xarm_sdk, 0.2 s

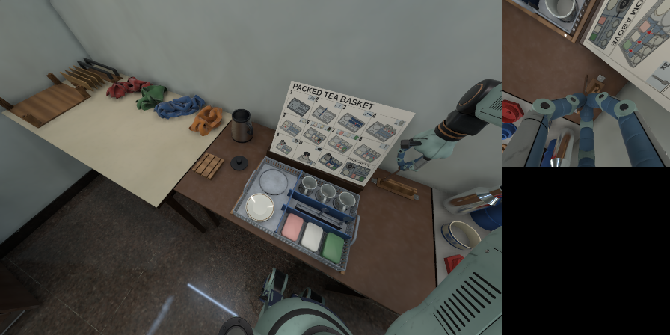R 565 -74 213, -1 -2 -100, 100 3 -1, 0, tips 0 -10 146, 6 4 146, -5 4 145. Base. Head 28 58. Camera 34 243 698, 47 25 -85, 48 -88 0
arm.set_servo_cartesian([564.6, -73.7, 213.4, -179.1, 1.0, 91.5])
arm.set_gripper_position(0)
arm.move_thumb(0.0, -9.9, 146.2)
arm.move_index(6.4, 3.8, 145.7)
arm.move_middle(-5.4, 3.9, 145.0)
base.move(0.0, 0.0, 0.0)
head.move(28.4, 57.7)

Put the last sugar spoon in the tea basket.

arm.set_servo_cartesian([523.8, -42.2, 214.4, -178.9, 0.5, 91.6])
arm.set_gripper_position(37)
arm.move_thumb(0.0, 7.1, 136.3)
arm.move_index(-11.6, -9.2, 131.7)
arm.move_middle(9.6, -8.1, 133.0)
base.move(-0.1, 0.0, 0.0)
